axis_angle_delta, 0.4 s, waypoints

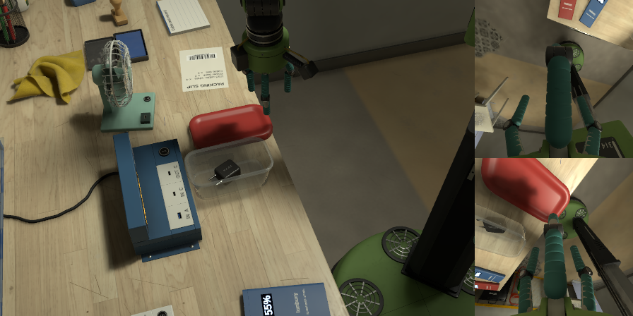R 183 -439 1020, -5 4 -100, -92 -39 3, 69. L 477 0 1290, 0 0 -100, 0 -100 0, 102. Camera 887 -85 1761, -55 -34 -76, -50 87 -2

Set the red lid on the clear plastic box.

right position: -4.5 0.4 -5.8; rotation: 0.30 0.37 -0.88 9.0
left position: 0.0 0.0 0.0; rotation: 0.65 -0.76 -0.02 0.1
